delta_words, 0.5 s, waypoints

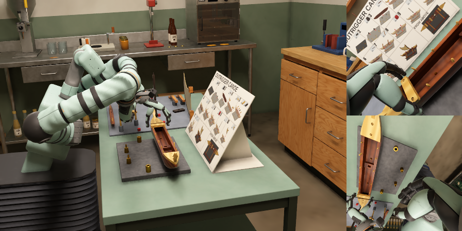R -157 394 1237, 13 20 97, -41 90 -13, 20, tips 13 23 105, 20 55 105, 5 56 105. L -88 535 1477, 0 100 3, -98 0 -18, 70, tips 13 2 104, 20 -80 105, 6 -80 105. Base. Camera 626, -1 32 95, 100 5 0

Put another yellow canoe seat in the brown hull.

R right 0 open 1t500500500m500500500 L right 3 up 35 away 1 cw 1 open 3t500501500i500498500m500499500 B500500500
